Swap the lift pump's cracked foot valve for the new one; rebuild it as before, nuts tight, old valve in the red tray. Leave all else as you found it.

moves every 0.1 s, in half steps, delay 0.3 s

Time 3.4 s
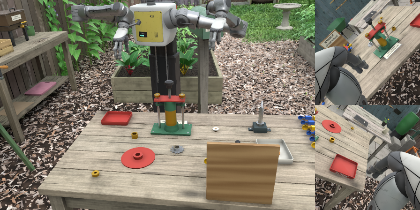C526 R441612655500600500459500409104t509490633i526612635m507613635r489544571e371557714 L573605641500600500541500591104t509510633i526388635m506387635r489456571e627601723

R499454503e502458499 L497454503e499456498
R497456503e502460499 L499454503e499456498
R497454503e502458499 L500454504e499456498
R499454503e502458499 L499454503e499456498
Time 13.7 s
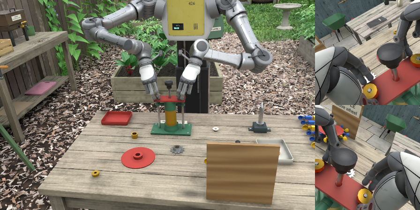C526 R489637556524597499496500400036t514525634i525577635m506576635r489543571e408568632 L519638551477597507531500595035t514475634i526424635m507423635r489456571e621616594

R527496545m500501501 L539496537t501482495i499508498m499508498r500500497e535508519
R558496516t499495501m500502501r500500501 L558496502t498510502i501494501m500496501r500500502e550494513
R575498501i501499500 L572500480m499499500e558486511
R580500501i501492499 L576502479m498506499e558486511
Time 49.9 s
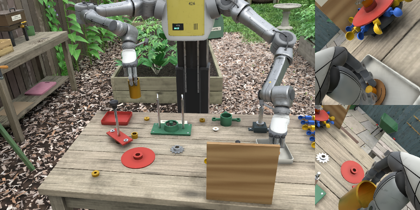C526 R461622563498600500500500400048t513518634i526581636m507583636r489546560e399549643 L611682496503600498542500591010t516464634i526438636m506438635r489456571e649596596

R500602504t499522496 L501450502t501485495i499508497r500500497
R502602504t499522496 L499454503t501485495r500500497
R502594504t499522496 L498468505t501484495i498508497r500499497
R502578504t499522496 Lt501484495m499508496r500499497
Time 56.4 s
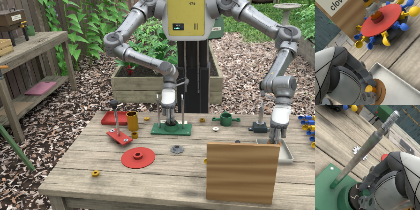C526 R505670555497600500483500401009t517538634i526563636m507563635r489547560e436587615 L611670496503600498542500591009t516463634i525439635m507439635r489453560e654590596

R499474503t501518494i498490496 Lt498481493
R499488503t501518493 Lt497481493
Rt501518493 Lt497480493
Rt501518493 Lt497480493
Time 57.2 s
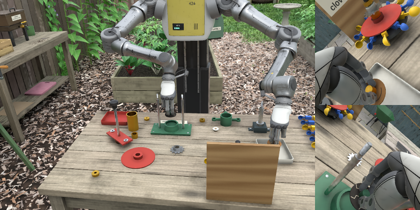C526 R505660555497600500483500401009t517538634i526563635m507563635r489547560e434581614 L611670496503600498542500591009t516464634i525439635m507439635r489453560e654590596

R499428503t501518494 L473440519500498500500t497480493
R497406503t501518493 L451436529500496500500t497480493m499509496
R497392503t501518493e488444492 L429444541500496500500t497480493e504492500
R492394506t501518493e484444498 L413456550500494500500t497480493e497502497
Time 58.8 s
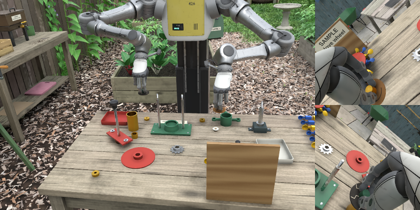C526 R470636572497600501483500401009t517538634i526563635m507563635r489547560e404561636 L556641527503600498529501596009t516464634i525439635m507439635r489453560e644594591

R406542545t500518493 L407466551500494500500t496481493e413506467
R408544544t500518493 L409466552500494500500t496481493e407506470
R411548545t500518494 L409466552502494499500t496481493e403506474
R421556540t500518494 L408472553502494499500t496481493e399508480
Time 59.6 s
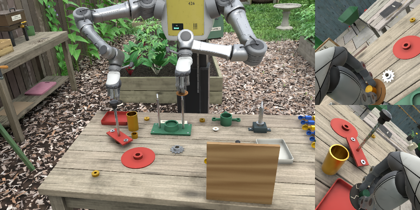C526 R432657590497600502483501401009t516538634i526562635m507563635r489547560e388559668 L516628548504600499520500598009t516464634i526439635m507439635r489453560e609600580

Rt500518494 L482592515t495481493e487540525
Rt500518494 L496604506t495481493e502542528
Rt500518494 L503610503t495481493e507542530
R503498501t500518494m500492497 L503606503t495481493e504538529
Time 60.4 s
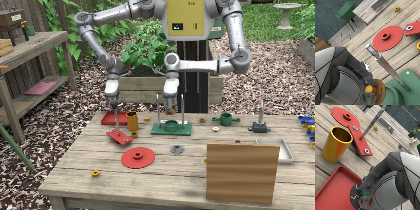C526 R430668591497600502483501401009t516538634i526563635m507563635r489547560e389566669 L504660556504600500518499598009t516464634i526439635m507439635r489453560e595613587

Rt500518494 L504510500t495480493e497504503
Rt500518494 L503502503t495481493e497502499
Rt500518494 Lt495481493
Rt500518494 Lt495481493
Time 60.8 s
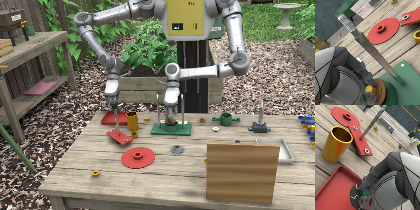C526 R430668591497600502483501401009t517538634i526563635m507563635r489547560e389566669 L504670555504600500518500598009t516464634i526439635m507439635r489453560e596617591

Rt500518494 Lt495481493
Rt500518494 Lt495481493
R504496500t500518494 L506498499t495481493
Rt500518494 Lt495481493
Rt500518494 Lt494481493
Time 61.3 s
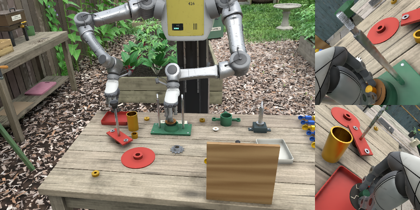C526 R430668591497600502483501401009t516538634i526562635m507563635r489547560e389566669 L504670555503600500518500598009t516464634i526439635m507439635r489453560e596617591

Rt500518494 Lt494481493
R503498503t500518494 L503498501t494481493
Rt500518494 Lt494481493
R503506501t500518494 L503500501t494481494
R503520501t500518494i497490496 L503500501499500498500t494481494
R503540501t500518494 L503504501t494481493
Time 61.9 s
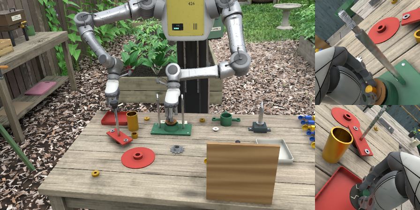C526 R430668591497600502483501401009t516538634i526562635m507563635r489547560e389566669 L504670555503600500518500598009t516464634i526439635m507439635r489453560e596617591

R501554502t500518494 L503508501t494481493
R501552502t500518494 L503514501t494481493
R503538501t499517494m500493497 L503514501t494481493
R503522503t500508498i499495499m500497499 L503514501t494481493
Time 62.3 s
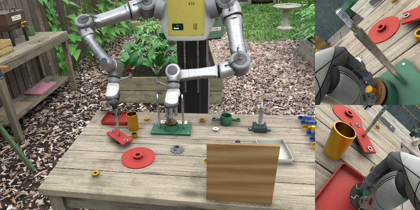C526 R430674591497600502483502401009t516538634i525563635m506563635r489547560e389569668 L505671555504600499518500598009t516464634i526439635m507439635r489453560e596617591

R503510503t500499500i500501500m499500500 L501512502t494481493
Rm500501500 L501508502t494481493
Lt494481493
R503490501t500500499i500501500m501501500 Lt494481493
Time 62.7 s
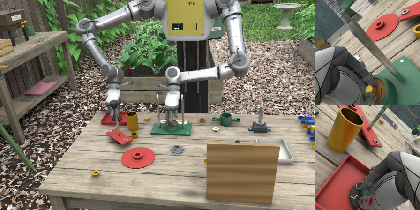C526 R430681591497600502483501401010t516537634i525563636m506563635r489547560e391576667 L505675555504600500518500598009t516464634i526439635m507439635r489453560e596618592

R504476498t500501500i500499500 Lt494481493
R508450494500498500500t500497500i500503500m500503500 Lt494481493
R518426485t499493500i500508500m500508500r500498504 Lt494481493
R532416468499494498500t498490500i500511500m500510500r500499505 Lt494480493
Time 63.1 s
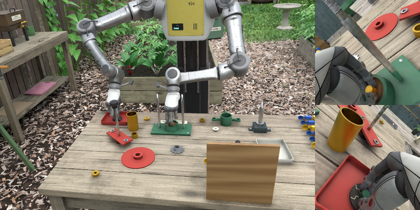C526 R430681591497600502483501401013t516535634i525565636m507565635r489547560e391576667 L504675555504600499518500598009t516464634i526439635m507439635r489453560e596619592

R548420452499490498500t498490500i500511500m500511500r500499506 Lt494481493
R562432439499488498500t498490500i500510500m500510500r500499506 Lt494481493
R569444429499488498500t498490500i500510500m500510500 Lt494481493
R569452429498488496500t498490500i500510500m500510500r500499504 Lt494481493
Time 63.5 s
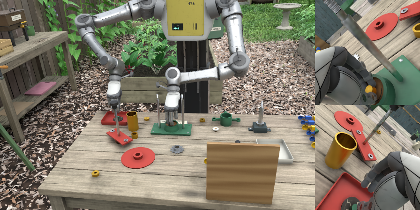C526 R435666586497600501487501401031t515527634i525574636m507574635r489546564e390568666 L504675555504600499518500598009t516464634i526439635m507439635r489453560e596619592

R566456433498488496500t498490500i500511500m500511500r500499502 Lt494480493
R555472447499490498500t499492500 Lt494480493
R540496462499492498500e526504455 Lt494480493
R526518480 Lt494480493
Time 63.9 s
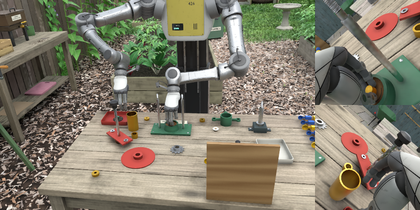C526 R448655571499600500495500400057t513515634i525588636m507588635r489544571e394565654 L504675555504600499518500598009t516464634i525439635m507439635r489453560e596619592

R512528492 Lt494480493
R504524500 Lt494480493
Lt494480493
Lt494480493
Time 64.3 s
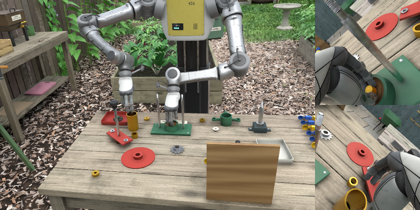C526 R455656564500600500500500400069t512508634i525593636m507593635r489544571e399565645 L504675555504600499518500598009t516464634i526439635m507439635r489453560e596619592

R501498502 Lt494480493
Lt494481494
R502504504 Lt497491498i499504499m500504499
R502512504t500499500 L503498501t500500499i500499500m500500501
R502524504t500502500i500497500m500496500 L503496503t500501500m500499500
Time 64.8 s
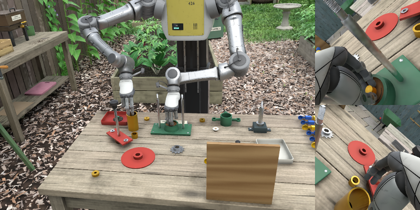C526 R455658564500600500500500400069t512508634i525593636m507593635r489544571e400568644 L504675555504600499518500598009t516464634i526439635m507439635r489453560e596619592

R500534504t501503500i500496500m500495500
R502534504i500496500m500495500 L503488501t500501500i500499500m500499499
R502526504t501503500i500495500m500495500 L501474502m500499500
R503514503t501503500i500495500m500495500 L501446502498502501500t499504500i500496500m500496500e504478480
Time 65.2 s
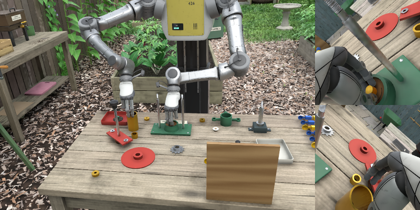C526 R455661564500600500500500400068t512508634i525593636m507592635r489544571e400570644 L505675555504600499518500598012t516466634i526438635m507438636r489453560e596619592

Rt501503500i500495500m500495500 L501420502498508501500t500503500e509466472
R503500501t501504500i500495500m500495500 L503398501500514500500t500501500i500496500m500495500r500502505e513456466
Rt501504500i500499500m500500499 L503388501502518499500t500499500i500497500e514450463
Rt501504500i500501500m500501500 L503384503503518501500r500501506e513446461
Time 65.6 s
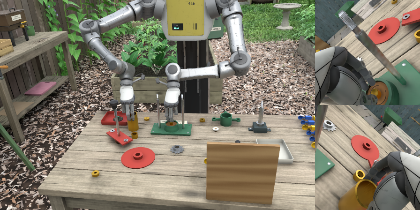C526 R455667564500600500500500400056t512513634i525586636m507585635r489544571e401573644 L504668555504600498519501598018t515469634i526435635m507435636r489453560e596617591

Ri500497499m500497499 L505382502501518502500t500499500r500501506e516444462
R501492502t500511499i500493499m500492499r500500498 L523390503500520500500t500503500i500496500m500496500
R503482501t501519497i499489499m500489498r500500497 L545410506502524499500t499506500i500493500m500493500r500501503
R503468503t501520497i499490499r500500497 L573442511503524501500t498509500i500490500m500490500
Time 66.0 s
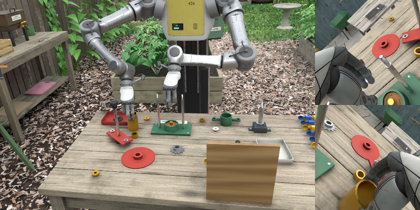C526 R455667564500600500500500400052t513516634i525584636m507584635r489544571e401574644 L505645555503600499531500595022t515469634i526431635m507431636r489455567e599607583

R505450502t501522496i499489498m500489497r500500497 L599474515503522501500t498510500i500489500m500490500
R505446502t501522496r500500497 L615502516503520501500t498511500i500489500m500490500e628482530
R503450501t501522496r500500497 L619518516501520502500t498511500i500490500m500490500e632480544
R501468502t501522496r500501497 L618524517500520500500t498511500i500490500m500489500e632478554
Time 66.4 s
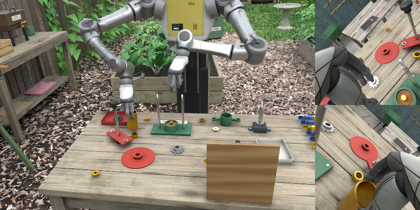C526 R455665564500600500500500400049t513517634i526582636m507582635r489544568e400572644 L512630556502600499544500590035t514474634i526424635m507424636r489456571e610598579

Rt501522496r500501497 L615526516502518499500r500500501e627472561
R501494502t501522496r500501497 L614524514503518501500e620460566
R501496502t501522496 L615524516503518501500e616450572
Rt501522496r500501498 L613532517500518500500e605448576
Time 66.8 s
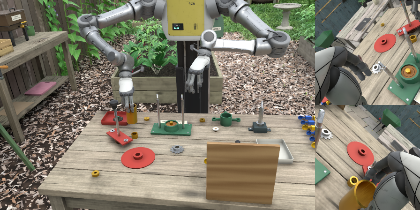C526 R455656564500600500500500400048t513517634i526581635m507581635r489544564e399566645 L539633559502600498558500581065t512490634i526408635m507408636r489456571e638594587

Rt501522496 L606544516500520500500
Rt501522496r500501499 L587566513503522501500
Rt501522496 L566586510503522501500
Rt501522496 L540598506501520502500
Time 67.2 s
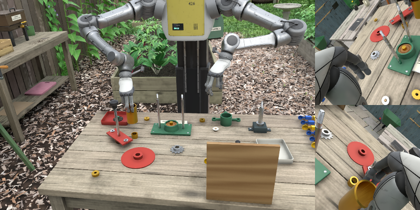C526 R455656564500600500500500400048t513517634i526581635m507581635r489545561e399566645 L562639562501600499569500573070t512492634i526407635m507406636r489456572e663585602

Rt501522496 L519600503500518500500
Rt501522496 L503582503500512500500
Rt501522496 L500556504500506500500
Rt501522496 L500530504
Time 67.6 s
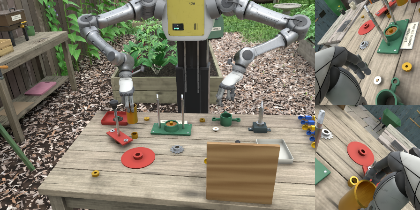C526 R455656564500600500500500400048t513517634i526581635m507581635r489546560e399566645 L575657563500600500579500561070t512492634i526407635m507406636r489456572e673582613

Rt502522496
Rt502522496 L501500502
Rt502522496
Rt502522496
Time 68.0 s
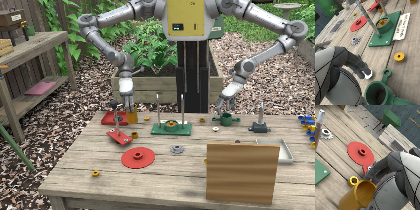C526 R455656564500600500500500400048t513517634i526581635m507581635r489546560e399566645 L575668563500600500582500558070t512492634i526407635m507406636r489456572e671589614

Rt502522496
Rt502522496 L499498503
R499496503t502522496 L497498503
Rt502522496
Rt502522496
Rt502522496
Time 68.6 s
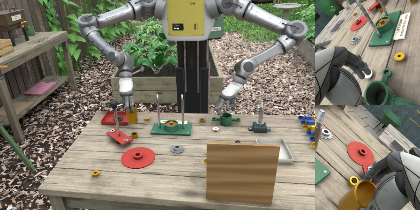C526 R455656564500600500500500400048t513517634i526581635m507581635r489546560e399566645 L575668563500600500582500558070t512492634i526407635m507406636r489456572e670589615

Rt502522496
R500492504t502528494i498486498m500486496 L501500502
R500480504t504542487i497479495m499479493r500500501 L501508502
R501462502t505545484i497477494m499477492 L501518502500502500500t500499500i500502500m500502500
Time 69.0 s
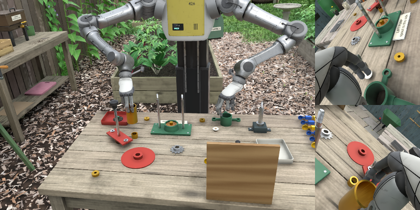C526 R455656564500600500500500400048t513517634i526581635m507581635r489546560e399566645 L575668563500600500582500558070t512492634i526407635m507406636r489456572e670589614

R501434502t505547484i497475494m499476492 L502528504t501496500i500505500m500505500
R501412502t505546483m500476491r500500499 L501534502i500505500
R505396502t505546483i497475493 L501530502t501497500i500505500m500505500
R512388501t505546483 L501520502t501497500i500505500m500505500
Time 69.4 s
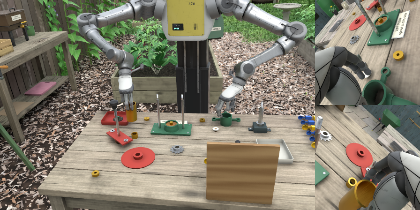C526 R455651564500600500500500400047t513518634i526581636m506581635r489546561e398565646 L575671563500600500582500557068t512491634i526408635m507407636r489456572e670590615

R527390497t505546484 L502510504t501497500i500505500m500506500
R548400494t505546483 Lt501496500i500505500m500506500
R572416489t505546483e530466454 L501498502t501496500i500501500m500501500
R590432486t505546483e539470441 Lt500491499i499504500m499505499r500500499
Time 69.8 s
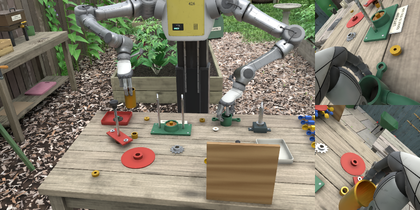C526 R456630564500600500500500400047t513518634i527581636m507581635r489546560e396553647 L575677563500600500582500557056t512487634i526415635m507414636r489456572e668594615

R600446483499500498500t505546483 Lt502474495i499512498m499513496r500500497
R603454484t505546483 Lt504459488i498520495m499521493
R603460486t505546484 Lt504456486i498522495m500522493r500500497
R602466487t505546484 L499496503t505455485i497524494m500524492r500500497
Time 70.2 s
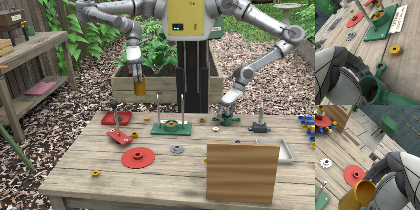C526 R472615561500600500500500400047t513518634i527581636m507581635r489546560e401545639 L575677563500600500582500557052t513485634i526417636m507416636r489456571e668595616

R594484488499498498500t505546484 L499488503t504455485r500500497
R581510490t505546483 L499476503t504455485m499524492r500500497
R556548492499500498500t505546483 L499458503t504455485r500499497
R534578498t505546483 L497448503t504455485r500499497
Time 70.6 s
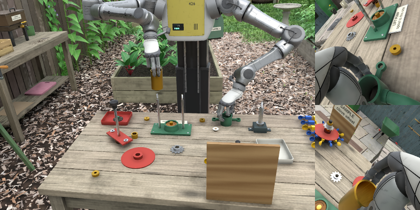C526 R491608558501600500500500400047t513518634i527581636m507581635r489546560e414543624 L575677563500600500582500557049t513483634i526418635m507417635r489456567e668595616

R512598501t505546483 L497448503t504455484i498524494r500499497
R502606504t505546484 L497458503t504455484
R495610504t505546484 L499476503500500500500t504455485r500499498
R498606505t506546484 L499490503t504455485
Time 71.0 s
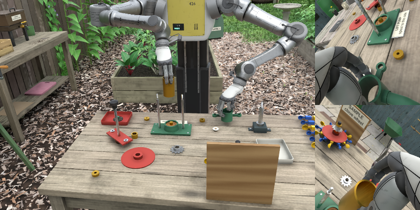C526 R504617555501600500500500400047t513518634i527581636m507581635r489546560e424549615 L575671563500600500582500557049t513483634i526418635m507417635r489455563e670591615

R498596505t506546483 Lt504455485r500499499
R497580503t506546483 Lt504455485
R495558504t506546484 Lt504455485
R495534504t506546484 Lt504455485
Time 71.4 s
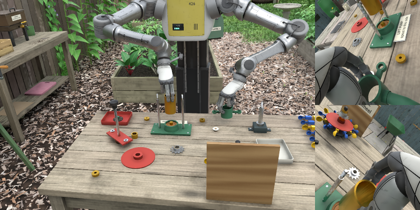C526 R505640555502600500500500400047t513518634i527581636m507581635r489546560e427563614 L575666563500600500582500557049t513483634i527418635m507417635r489454561e671587614

R498514505t506546484 Lt504455485
Rt506546484 Lt504455485
Rt506546484 Lt504455485
R499494503t506546484 Lt504455485
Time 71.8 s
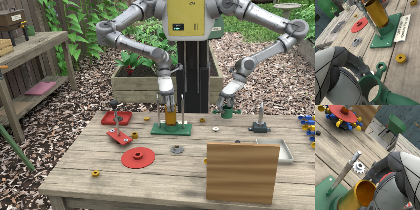C526 R504654555502600500500500400047t513518634i527581636m507581635r489546560e428572615 L575666563500600500582500557049t513483634i527418635m507417635r489454560e671587614

Rt506546484 Lt504455485
Rt506546484 Lt504455485
R497494503t506546484 L497496503t504455485
Rt506546484 Lt504455485
Rt506546484 Lt504455485
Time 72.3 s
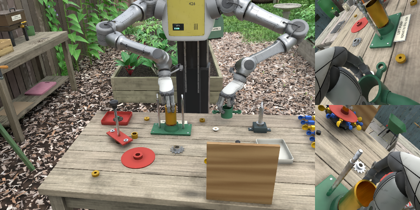C526 R505655555502600500500500400047t513518634i527581636m507581635r489546560e429572615 L575666563500600500582500557049t513483634i527418635m507417635r489454560e671587614

Rt506546484 Lt504455485
Rt506546484 Lt504455485
Rt506546484 Lt504455485
R497496503499500498500t506546484 Lt504455485
R496498502500500496500t506546484 Lt504455485
R496500502t506546484 Lt504455485
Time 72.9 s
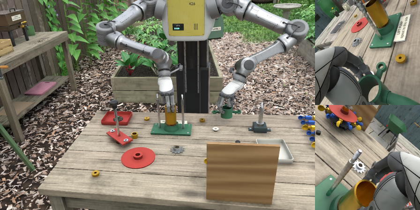C526 R504655555502600500500500400047t513518634i527581636m507581635r489546560e428572615 L575666563500600500582500557049t513483634i527418635m507417635r489454560e671588614

R498504501t506546484 Lt504455485
R499506503t506546484i496475493 Lt504455485
R500508504t506546484 Lt504455485
R499506503t506546484 Lt504455485
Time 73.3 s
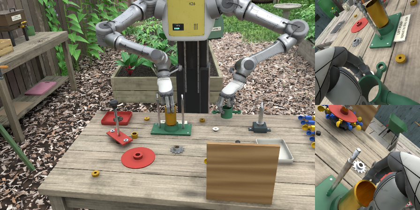C526 R504655555504600500500500400047t513518634i527581636m507581635r489546560e428573616 L575666563500600500582500557049t513483634i527418635m507417635r489454560e671588614

R499506503t506546484 Lt504455485
R497504503t506546484 Lt504455485
Rt507546484 Lt504455485
Rt507546484 Lt504455485m499523493
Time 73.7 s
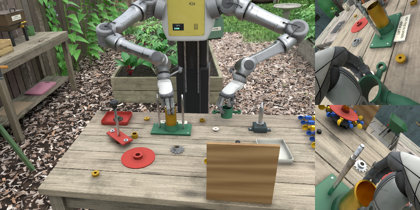C526 R504658555504600500500500400047t513518634i526581636m507581635r489546560e428574616 L575666563500600500582500557049t513483634i527418635m507417635r489454560e671588614

Rt507546484 Lt504455485
Rt506544486i497476494m499477492 Lt504455485
R499498503t503522496i498488498m499488497 L497486503t504455485
Rt500499500i499500500m500499500 L497472503t504455485
R499496503i500501500m500501500 L495448502t504455485e503462483
Ri500501500 L489424500t504455485
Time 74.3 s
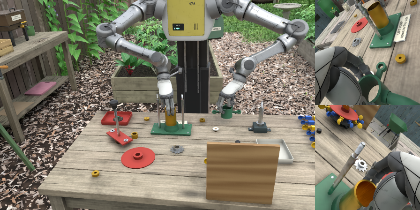C526 R504658555504600500500500400047t513518634i526581636m507581635r489546560e428575616 L575666563500600500582500557049t513483634i527418635m507417635r489454560e671588614

R499488503t500501500i500501500m501501500 L471408500t504455485
R497474503t500500499i500501500m501501500 L451404498503500501500t504455485
R496448502t500497500i500505500m500505500r500500501 L429412495t504455485
R495424502t499494499i500509499m500508499r500498505 L413426491t504455485
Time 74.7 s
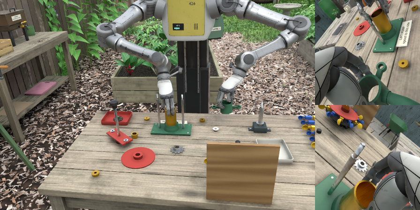C526 R504658555504600500500500400052t513515634i526583636m507583636r489546560e428574616 L574657563500600500582500557049t513483634i527418635m507417635r489454560e672581612

R481408497500502500500t499493500i499510500m499510500r500497507 L403438489502500499500t504455485
R463400491500504500500t500501500i499502500m499504500r500498509 L399444491504500500500t504455485
R440412483501508502500m499499500 L399446491t504455485
R418432480501510502500t501515500i500492500m500492499r500500502 L397446492t504455485e413502430
